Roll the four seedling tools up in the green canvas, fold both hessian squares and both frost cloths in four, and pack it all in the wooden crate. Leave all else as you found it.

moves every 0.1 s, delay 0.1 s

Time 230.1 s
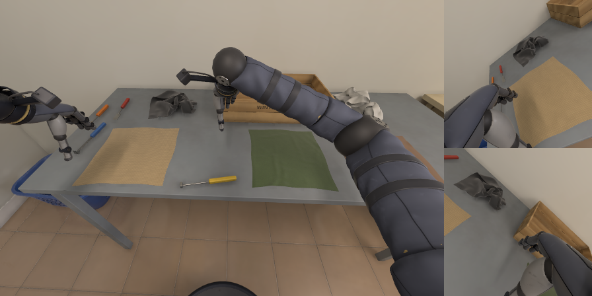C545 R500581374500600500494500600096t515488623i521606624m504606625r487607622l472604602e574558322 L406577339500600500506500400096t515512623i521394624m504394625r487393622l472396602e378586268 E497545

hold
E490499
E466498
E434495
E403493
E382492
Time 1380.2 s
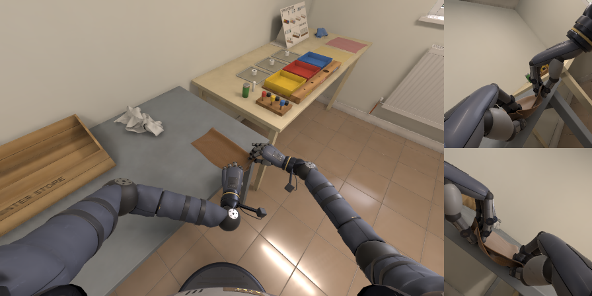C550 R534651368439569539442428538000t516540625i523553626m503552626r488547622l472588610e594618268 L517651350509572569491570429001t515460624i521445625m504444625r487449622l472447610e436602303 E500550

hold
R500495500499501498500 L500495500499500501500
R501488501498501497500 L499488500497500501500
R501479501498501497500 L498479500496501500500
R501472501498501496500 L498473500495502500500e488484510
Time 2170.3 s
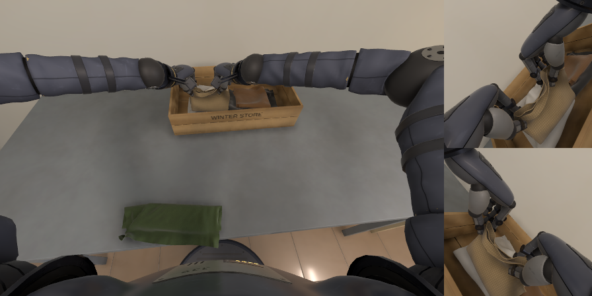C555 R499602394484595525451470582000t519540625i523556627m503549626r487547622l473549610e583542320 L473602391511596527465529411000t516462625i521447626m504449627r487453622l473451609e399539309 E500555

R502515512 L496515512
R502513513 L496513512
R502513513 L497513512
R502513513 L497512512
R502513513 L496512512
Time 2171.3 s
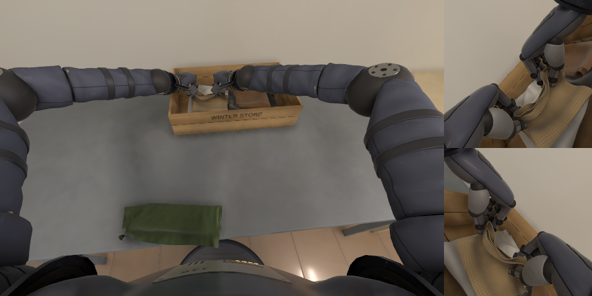C555 R497615406484595526452469582000t519540625i523556627m503549626r487547622l473549610e572551323 L472615403512595528465530411000t516462625i521447626m504449627r487453622l473451609e407547314 E500555

R503510512502500500500 L497510511502499500500
R502510511502500501500 L497510510502499499500
R502510510502501500500 L497510510502500499500
R502509511502501500500 L497510510502500500500
R502509510502500501500 L496509509502500500500
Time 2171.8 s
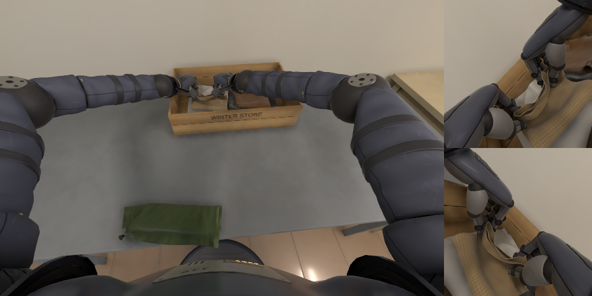C555 R496620412482594529452466581000t519540625i523556627m503549626r487547622l473549610e567556323 L471621409513594531465534413000t516462625i521447626m504449627r487453622l473451609e410553316 E500555

R503509509502500500500 L497508508502500500500
R502507508503501500500 L497508507502499500500
R502506507 L497507505502499499500
R503505505501500500500 L497504504
R503502503
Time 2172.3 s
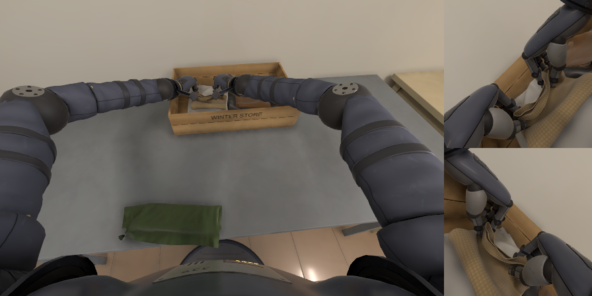C555 R496624416481593532453463580000t519540625i523556627m503549626r487547622l473549610e563559323 L471624413514593534466537413000t516462625i521447626m504449627r487453622l473451609e412558316 E500555

R503501502
L498501500
hold
L498501501
R503502504501501500500 L497502503501500500500
R503502506502501501500 L497503505502500500500
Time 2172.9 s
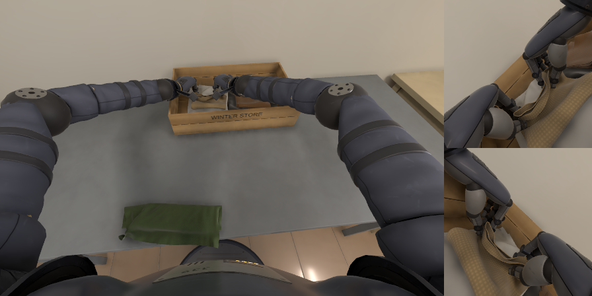C555 R496624416480593532453462580000t519540625i523556627m503549626r487547622l473549610e562559323 L471624414514593534466537414000t516462625i521447626m504449627r487453622l473451609e412558316 E500555

R503503507502500501500 L497503507503500500500
R502502508503500500500 L497503507503500500500
R502500507t498516493i498488495m501496497r500502500l499503500 L497501505502499499500t501482493i499511496m500505497r500497500l499498500
R503500505502501500500t497507497i498493497m501501498r500505500l499505500 L497500503t500491497i500504498m500501498r500494500l499495500
R503498504t497493499i498505498m501513500r500513500l500513500 L497498503502500500500t499505499i500490500m500490499r500487500l500487500
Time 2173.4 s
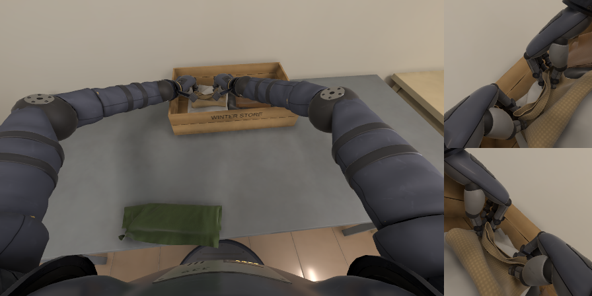C555 R496625420479591536454458578000t518541625i522557627m503549626r487548622l472550609e559562323 L470625417516591538467541415000t516462625i521447627m504448627r487452621l472450609e413562316 E500555

R503498503501500501500t496498499i499497498m501505499r500506500l500505500 L498497503t499499499i500499499m500497499r500494500l500495500
R502496504501500501500t497490500i499506499m501512499r500511500l500509500 L498497503501500500500t498508499i500492498m500490499r500491500l500493500
R499496503t499495500i500503499m500504499r500505500l500505500 L500496503501500499500t499504500i500498499m500497500r500496500l500496500
R498498504501500500500t500490500i500510500m500509500r500510500l501509500e488491501 L500496505t500510500i500490500m500491500r500490500l500490500
R499498507t500496500i500504500m500503500r500504500l501505500e479488500 L500496507502500500500t500504500i500496500m500497500r500495500l501494500
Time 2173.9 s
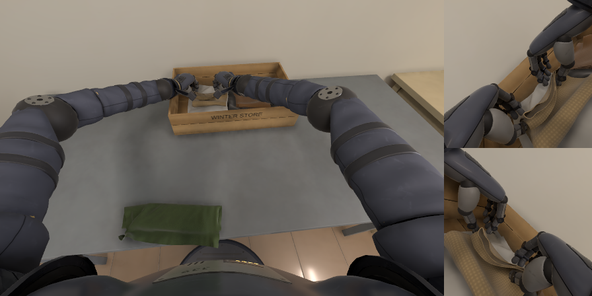C555 R496623422478590537455457578014t515532624i521561625m504562625r487562622l472562610e558561323 L469623419516590540467543416013t515467624i521439625m504439625r487439621l472439609e413562316 E500555

R501496511502501501500t500495500i500506500m500505500r500505500l500506500e475493500 L499496510502500500500t500506500i500494500m500494500r500494500l501493500
R500493513503500501500i500503500e475500498 L499497511502500499500
R498491511503499502500e480507498 L499493512503500498500
R498492509t500498500i500502500m500502500r500502500l500502500e487511496 L499493509503500499500t500502500i500498500m500498500r500498500l500498500
R500488505t500498500e501500500 L499486505
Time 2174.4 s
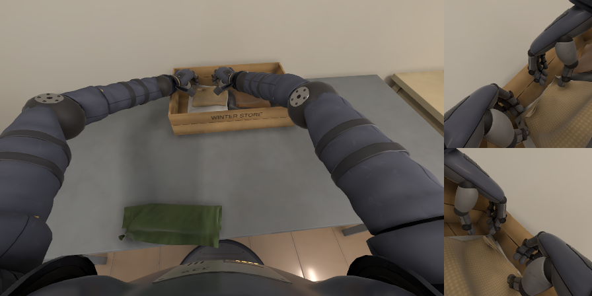C555 R496621427476588541455452576026t515526624i521568625m504568625r487568622l472570610e547559322 L469621424517588544468547418028t515474624i521432625m504432625r487432621l473429610e417562317 E500555

R500485500t500497500i500502500m500502500r500502500l500502500e512488503 L500483500t500502500i500498500m500498500r500498500l500498500
R501482498e516483503 L500483497m500499500
R500485496e515485502 L501486496
R500491497e509492503 L500492497
Re503497501
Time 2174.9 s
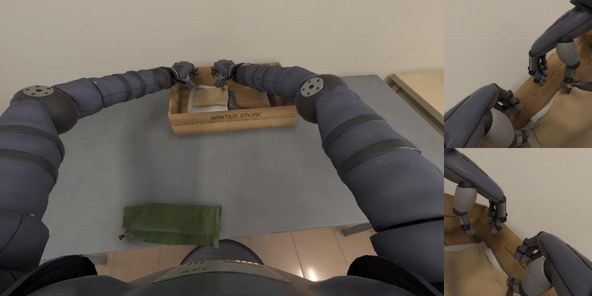C555 R496613428475588541455452575032t515523624i521570625m504570625r487571622l472572610e551554324 L469613425517587545468549419032t514476624i521429625m504430625r487429621l473427610e415557318 E500555

hold
R500500500
R500497499i500501500m500501500r500501500l500501500 L501498499t501501500i500499500m500499500r500499500l500499500
R502488494500501500500 L501488494499499500500
R504478489499502499500t500498500i500502500m500502500r500502500l500502500 L500478488498498500500t500502500i500499500m500498500r500498500l500498500
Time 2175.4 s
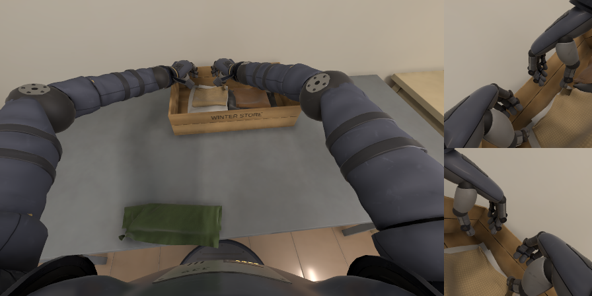C555 R496612427475588541456452576033t515523624i521571625m504571625r487571622l472573610e555551324 L469612424517588545468548418033t515477624i521429625m504429625r487429621l473427610e414555317 E500555

R505472486498502499500 L500473485498498501500
R504475486498502499500 L500474486498498501500
R502485492 L500485492
R501496497 L500496498
L500501501
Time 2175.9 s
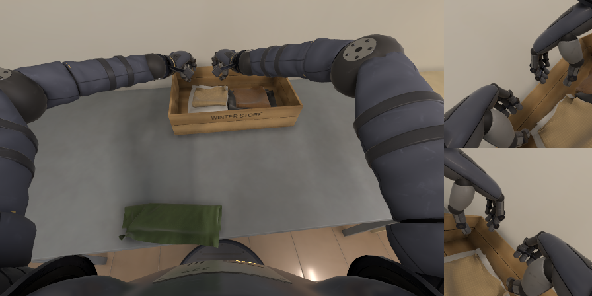C555 R497600422478589540458454578036t514521624i521573625m504572625r487573622l472574610e561538324 L469600418515589543470546416035t515478624i521428625m504428625r487427621l473425610e408547315 E500555

R500501501
hold
hold
hold
R503507501499500499500t501502500r500498500l500498500
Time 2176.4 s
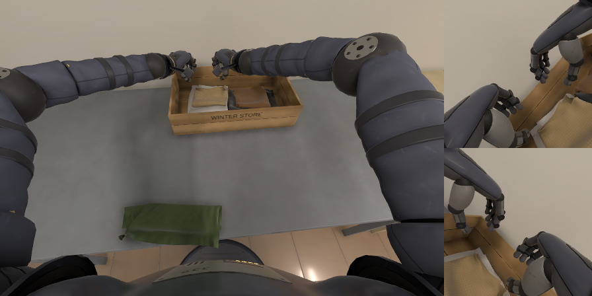C555 R498600421478589540457454578036t514521624i521573625m504572625r487573622l472574610e561538323 L469600418515589543470546416035t515478624i521428625m504428625r487427621l473425610e408547315 E500555

R506515501498500499500t501508499i500497500m500499500r500495500l500495500
R508521501497500499500t500505500i500496500m500496500l500496500
R510525502497501498500i500496500m500496500r500495500l500496500
R507524502498500499500t500501501i500496500m500496500
R503523501499500499500t500502500i500496500m500496500r500497500l501497500
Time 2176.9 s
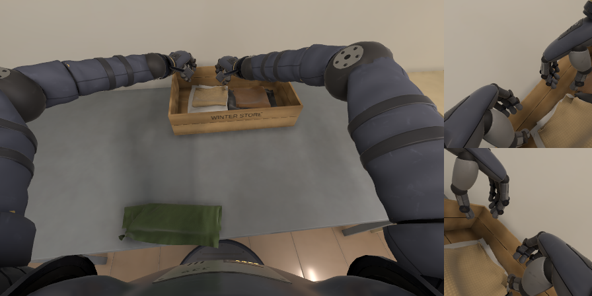C555 R501609422480591537457458580027t515527624i521569625m504569625r487568622l472570610e558542324 L469601418515589543470546416035t515478624i521428625m504428625r487427621l473425610e408547315 E500555

R501520501499500499500t500501500i500499500m500499500
R500518501t500505499i500498500m500499500
R499510501t500501500m500498500
R500503500t501505499i500498500m500498500
Rt500499500
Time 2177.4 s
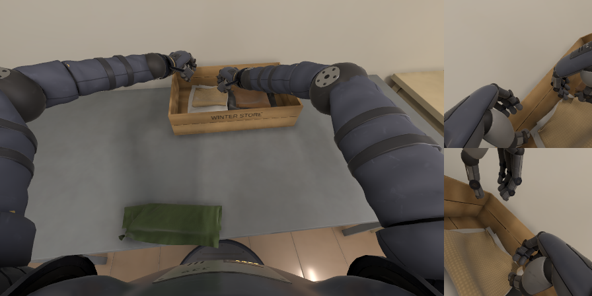C555 R502620423481592535456460581020t515530624i521565625m504566625r487565622l473567610e556550324 L469601418515589543470546416035t515478624i521428625m504428625r487427621l473425610e409547315 E500555

Rt500505499i500497500m500499500
Rt500497501i500501500m500501500
Rt500505499i500498499m500498499
Rt500497501i500501500m499500500
R500502500t500499500r500499500l500499500
R500508501499500500500t500504499i500498500m500499500
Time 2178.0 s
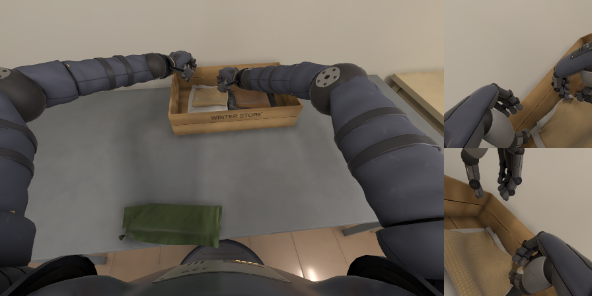C555 R502620423481592535456460581015t515533623i521563625m504564625r487565622l473567610e556550324 L469601418515589543470546416035t515478624i521428625m504428625r487427621l473425610e409547315 E500555

R499512501t500501500i500501500m501500500
R500512501t500506499i500498500m500499500e496512499
R500510501t500496501i500501500e497512499
R500508501e499513499
R499506501e500511498
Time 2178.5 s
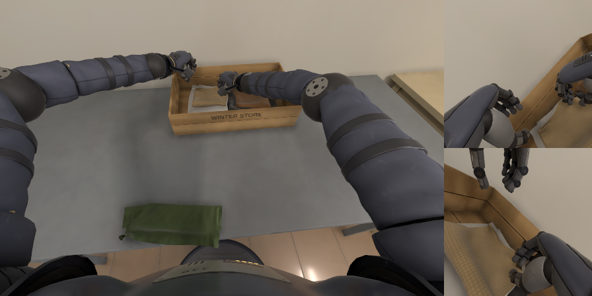C555 R502626423481592534456461581014t515533624i521563625m504563625r487564622l473566610e553557323 L469601418515589543470546416035t515478624i521428625m504428625r487427621l473425610e408547315 E500555

R500504502i500500501e498508499
R498502502e496506499
R497500504501500500500
R496499505
R495499506502500501500
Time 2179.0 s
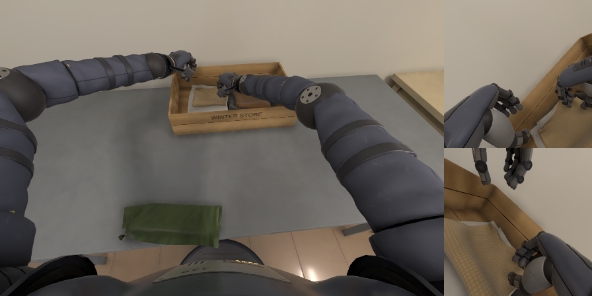C555 R501627425481592535456460581017t515530624i521563626m504563625r487564622l473566610e550561323 L469600418515589543470546416035t515478624i521428625m504428625r487427621l473425610e408547315 E500555

R494499508
R494500508502500501500
R496500505502500501500e480522490
R500502501502500501500e494510496
R501499501e504500499
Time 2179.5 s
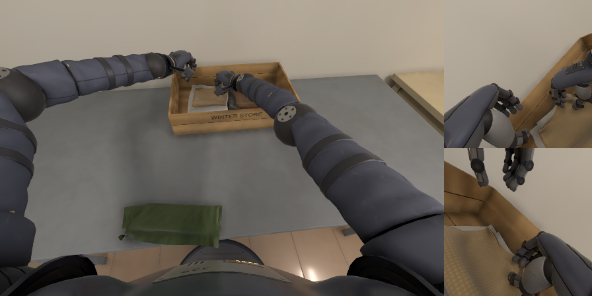C555 R498627428479590538457457579017t515530624i521563626m504563625r487564622l473566610e542571319 L469600418515589543470546416035t515478624i521428625m504428625r487427621l473425610e409547315 E500555

R500495501e506495502
R499491502501500500500e510490504
R499486501502500500500e518482506
R500483499
R501481498
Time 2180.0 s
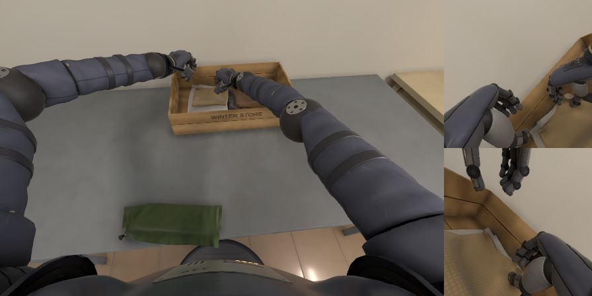C555 R498623429479589540457455578017t515530624i521563626m504563625r487564622l473566610e546566321 L469600418515589543470546416035t515478624i521428625m504428625r487427621l473425610e409547315 E500555

R501480497500500501500t500498500i500502499m500502500r500502500l500502500
R500477496
R501475494t500497500i500503500m500503500r500503500l500503500
R503474493
R503476493t500498500i500502500m500502500r500502500l500502500
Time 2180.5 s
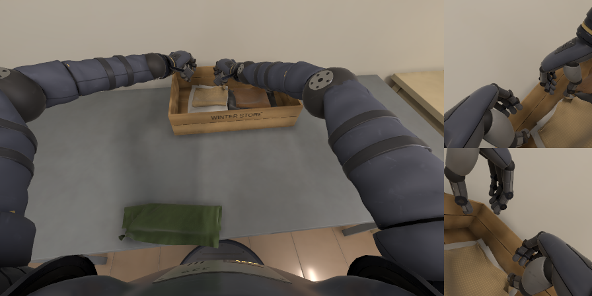C555 R498610426478589540458454578022t515528624i521565625m504566625r487566622l473568610e555546324 L469601418515589543470546416035t515478624i521428625m504428625r487427621l473425610e409547315 E500555

R502481494
R501487496i500501500
hold
hold
R500500500
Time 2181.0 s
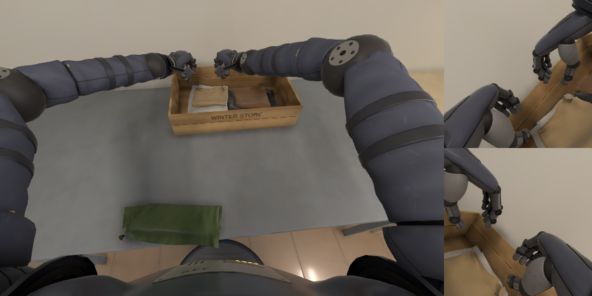C555 R499602424478589540458454578025t515527624i521567625m504567625r487568622l473570610e556539323 L469601418515589543470546416035t515478624i521428625m504428625r487427621l473425610e409547315 E500555

hold
R500502499t500502500i500499500r500499500l500499500
R500509498499501499500t501507499i500497499m500499500
R500518496498502499500t500501500i500499500m501500500r500498500l500498500
R500524495497502499500t500506499i500497500m500498500
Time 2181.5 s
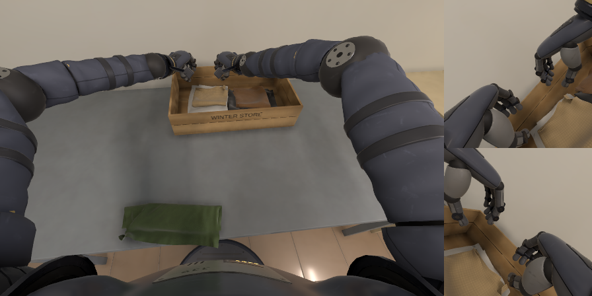C555 R499607424479590539458456579020t516531624i521565625m504567625r487567622l473569610e555540323 L469601418515589543470546416035t515478624i521428625m504428625r487427621l473425610e408547315 E500555

R500526495497502498500t500497501i500501501m500500501r500498500l500498500
R499523497t500504499i500499500m500499500
R499522499499501499500t500499501i500499500m500499500r500498500l500498500
R499520500t500503499i500497499
R498518499499500500500t500499501i500499500m500499500r500498500l500498500
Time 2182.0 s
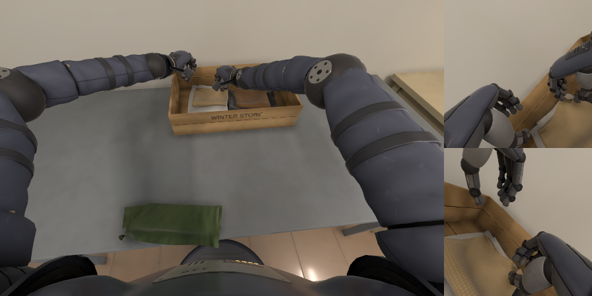C555 R499620422482591536459460582017t515532624i521564625m504565625r487564622l473566610e551548324 L469601418515589543470546416035t515478624i521428625m504428625r487427621l473425610e408547315 E500555

R499515500499500500500t500503500i500498500
R500512500t501510497i500495499m500497499
R500510500t500501500i500501500m500499500
R500509500t499496501i500501501m500498501
R499507501t499493502i500502501m500499501
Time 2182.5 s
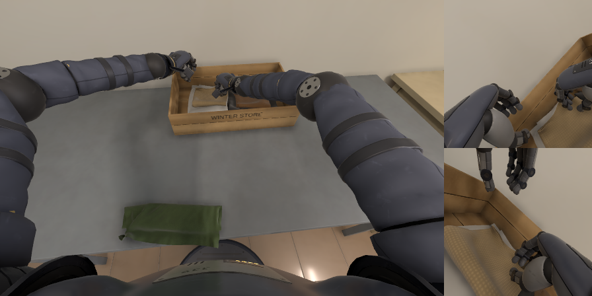C555 R499626422482592535459460582013t515535624i521562625m504563625r487563622l473565610e550555323 L469601418515589543470546416035t515478624i521428625m504428625r487427621l473425610e408547315 E500555

R499506501m500499500
R499503501
R498502502
R498502504t500498500
R497502505501500500500
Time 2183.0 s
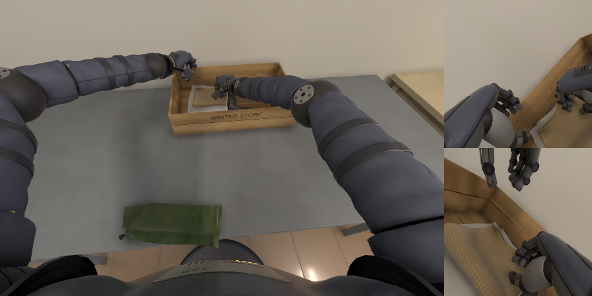C555 R498628423482592535459460582014t515532624i521562626m504562625r487563622l473565610e549558323 L469600418515589543470546416035t515478624i521428625m504428625r487427621l473425610e408547315 E500555

R496502506502500501500t500498500
R495502507502500501500
R495502507502500501500t500498501
R496502506502500501500
R498502505e476526488
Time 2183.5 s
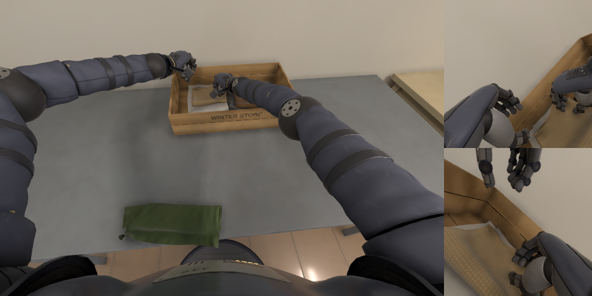C555 R496628427481590539460457581015t515532624i521562626m504562625r487563622l473565610e542568320 L469600418515589543470546416035t515478624i521428625m504428625r487427621l473425610e408547315 E500555

R498500503e476522486
R497496501499500500500e492503496
R499494501498500499500t500498500e504490503
R503495501e503493504
R505497501498501499500t500501500
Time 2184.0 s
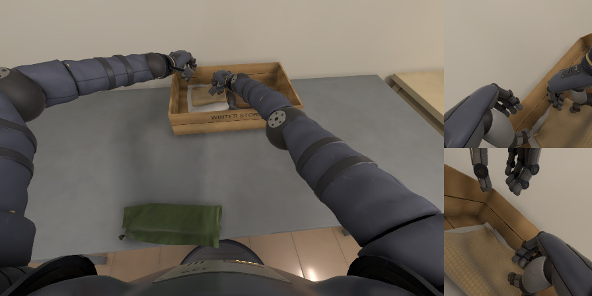C555 R495626428482591537459459582017t515530625i521562626m504562625r487563622l473565610e538571318 L469601418515589543470546416035t515478624i521428625m504428625r487427621l473425610e408547315 E500555

R507499501
R510500502499501500500
R512500503500502500500e505498501
R512501502500502500500e511491504
R512500502500502500500e516486507
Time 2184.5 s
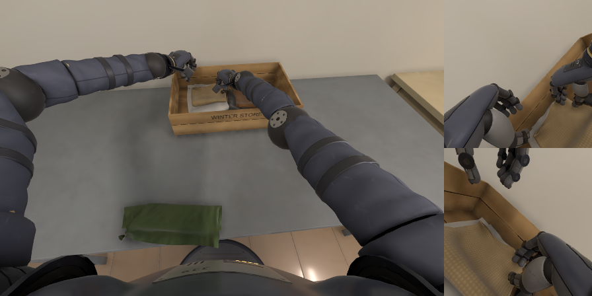C555 R500626429483592536461460583016t515531625i521562626m504562625r487563622l473565610e539571318 L469601418515589543470546416035t515478624i521428625m504428625r487427621l473425610e408547315 E500555

R512500501e516486507
R511500501499501500500e513491504
R512499501500502500500e511492504
R511499501e511494504
R511499501500501500500
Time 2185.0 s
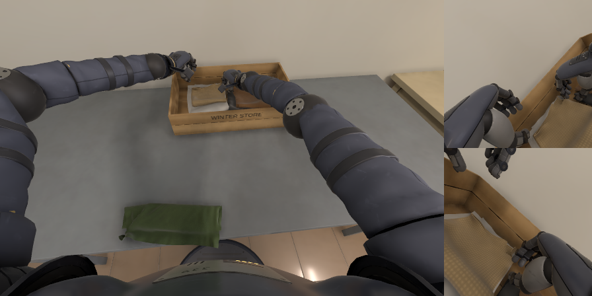C555 R507626430484592536464460584016t515531625i521562626m504562625r487563622l473565610e548564322 L469601418515589543470546416035t515478624i521428625m504427625r487427621l473425610e408547315 E500555

R510501501
R508498501500501500500
R506496499
R505491499501500500500m500501500r500501500l500501500
R505486498502500500500
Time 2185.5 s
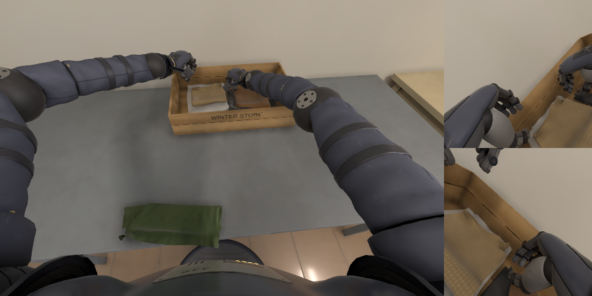C555 R511625430485592536465460585016t515531625i521562626m504562625r487563622l473565610e551561322 L469601418515589543470546416035t515478624i521428625m504427625r487427621l473425610e409547315 E500555

R504481498502500501500t500499500i500501500m500501500r500501500
R503479497502500501500
R500479495t500498500i500502500m500502500r500502500l500502500
R498477493501499501500i500502500
R495477491t500497500i500503500m500503500r500503500l500503500
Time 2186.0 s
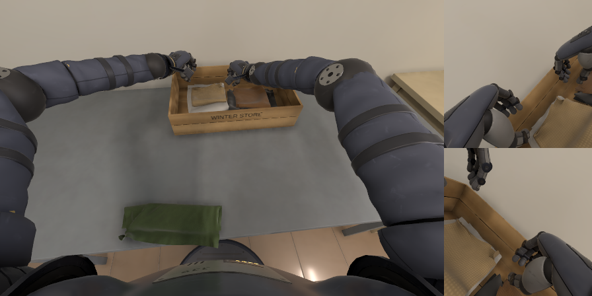C555 R512614428484590540465457583019t515530625i521564626m504564625r487565622l472567610e557548324 L469601418515589543470546416035t515478624i521428625m504427625r487427621l473425610e408547315 E500555

R494478490500498500500
R494480490500498500500t500498500i500502500m500502500r500502500l500502500
R495484491500498500500
R496489494
R498495497
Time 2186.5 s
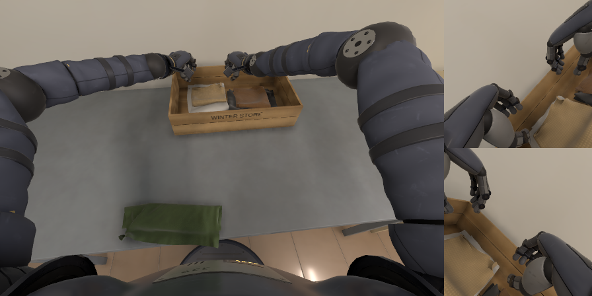C555 R509603423482590540463456582025t515527625i521567626m504567625r487568622l472569610e560534323 L469601418515589543470546416035t515478624i521428625m504427625r487427621l473425610e408547315 E500555

R499499499
hold
hold
R499494495499500500500t500498500i500502500m500502500r500502500l500502500 L498495495499499500500t500501500i500499500m500499500r500499500l500499500
R498487490498501499500t500497500 L496489491498498501500t500503500i500497500m500498500r500498500l500497500
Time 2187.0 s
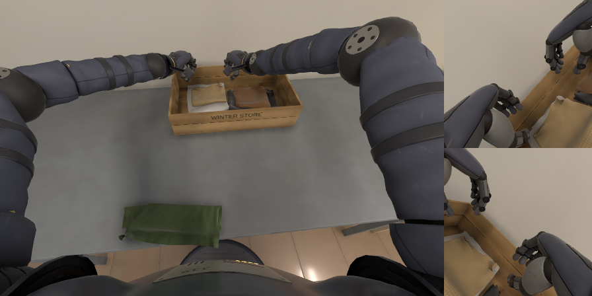C555 R509602422482590539463457582026t515527625i521568626m504568625r487568622l472570610e561531322 L469600417515589542471545416036t515478624i521428625m504427626r487427622l473425610e408546314 E500555

R497480484498501499500t500495500i500505500m500505500r500505500l500505500 L493483486497497501500m500498500r500498500
R496477479498502499500t501498500i500502500m500502500r500502500l500502500 L491480482497497501500t500503500i500497500m500497500r500497500l500497500
R496477477497502498500t501494500i500506500m500506500r500506500l500506499 L490480479496497501500t500503500i500497500r500497500
R495481476496502498500t500498500i500502500m500502500r500502500l500502499e504472489 L490483478495496501500t500503500i500497500m500497500r500497500l500498500
R494486475496503499500t500493500i500507500m500507500r500507500l500507500e504477490 L489488478495496502500t500503500i500497500m500497500r500497500l500497500
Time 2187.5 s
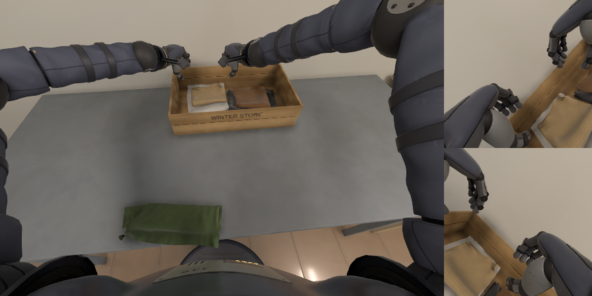C555 R507591413485592536465461585037t515521625i521573626m504574625r487574622l472576609e563519318 L464591409511592538475540412044t515482624i521423625m504424626r487423622l473421610e402539311 E500555

R494490474496503499500t500498500i500502500m500501500r500502500l500502500e504481491 L488492478495497502500t500503500m500497500r500497500
R494494474495503498500t500492500i500507500m500507500r500507500l500507500e506486492 L487495477495497501500t500504500i500496500m500496500r500496500l500496500
R493498473495503498500t500498500i500501500m500501500r500501500l500501500e508492495 L486498476495496501500i500497500m500498500r500498500
R491500472495504499500t500492500i500508500m500508500r500508500l501506500e510496497 L486500475495496501500t501505500i500495500m500496500r500496500l500495500
R491500471495505499500t500498500i500502500m500502500r500502500l500502500e511499498 L486500474495497501500t501503500i500498500m500498500r500498500l500498500
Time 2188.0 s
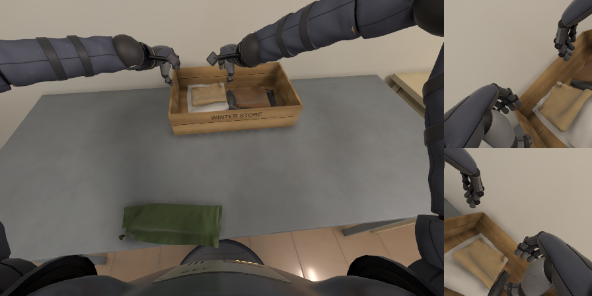C555 R503588396490595528470470591052t515513625i521581626m504581626r487581622l472583609e568510314 L456588394506595530481530407055t515488624i521418625m504418626r487418622l472415610e392532302 E500555

R491501470495505498500t500491500i500508500m500508500r500508500l500508499e510502499 L485501473495497501500t500506500i500495500m500494500r500494500l501498500
R491502469495505498500t500497500i500502500m500503500r500502500l500502500e510505501 L483501472494496501500t500502500i500498500m500497500r500497500l500499500e485493483
R490502468494505499500t500491500i500508500m500508500r501508500l501505499e508508503 L483502472494496501500t500507500i500493500m500493500r500493500l500496499e486493482
R490503468494506499500t500496500i500504500m500504500r501504500l500504499e503505502 L482503471494497501500t500502500i500497500m500498500r500498500
R489505467494506499500t500492500i500508500m500508500r500508499l500508498e499506503 L482505470494497501500t500508500i500492500m500493500r500493500l500492497
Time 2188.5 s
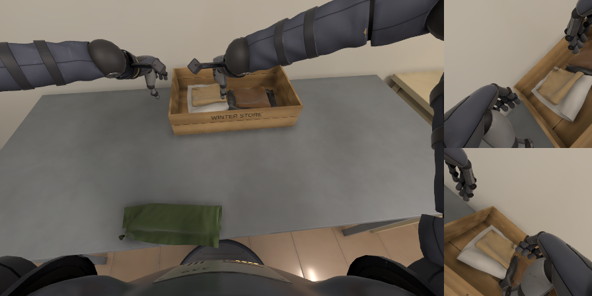C555 R498589378495598519480480596071t515504625i521590626m504590626r488591622l473591608e572512314 L447589378503598520487520403069t515495624i521411625m504411626r487410622l472410609e382530291 E500555

R488505467494506499500l500505498e496506504 L481505469494496501500t500503500i500498500m500497500r500498500l500496499
R489505469494507499500t500494500i500506500m500506500r500507500l500505498e496510505 L481506470494496501500t500508500i499493500m500492500r500492500l500493497
R489506471494506499500t500495500i500505500m500505500r500505500l500505498e493511506 L483506473494497501500t500503500i499497500m500497500r500497500l500498499
R492506476495505499500 L487505479495498501500t500506500i500494500m500494500r500494500l500495498
R494504483497504499500 L491504485496499500500i500497500
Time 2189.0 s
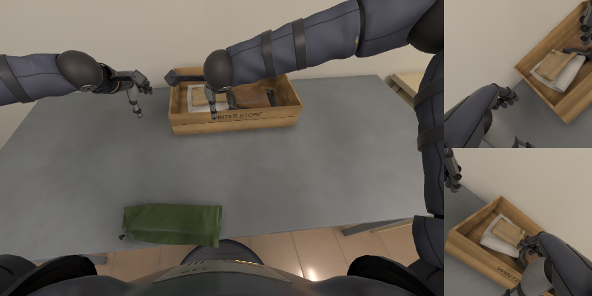C555 R493592361498600510491490599089t515494625i521599626m504599626r487599622l473598605e570516316 L437592362501599511493511401085t515503624i521403626m504403626r487403622l473404607e375532280 E500555

R497502491 L495503492498499500500
hold
hold
hold
R500500500
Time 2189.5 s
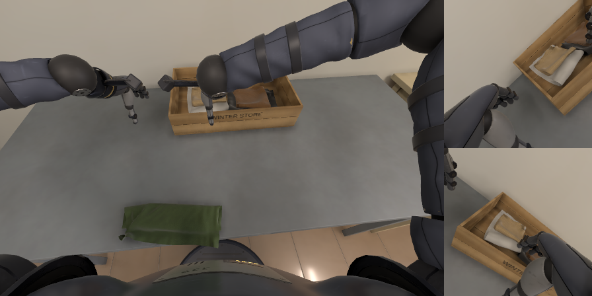C555 R492593359499600509492491599090t515494625i521599626m504599626r487599621l473599605e568516316 L436593360501600509494509401090t515506624i521401626m504401626r487400622l473401605e373532279 E500555

B498500500
B490500500
B479500500
R500498497500500500500 B468500500
B458500501
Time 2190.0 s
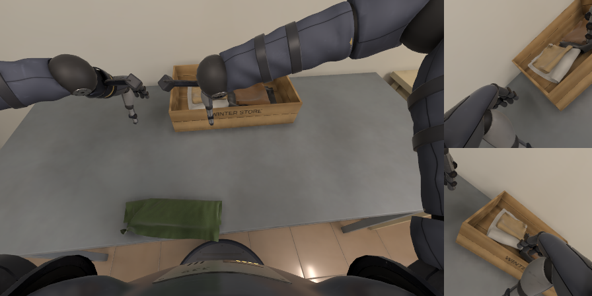C555 R492593359499600508492492599090t515494625i521599626m504599626r487599621l473599605e569516316 L436593360501600508494508401090t515506624i521401625m504400626r487400622l473401605e374532278 E500555

B449500501
L500499498 B442500501
B438500501
B437500501
B437500501
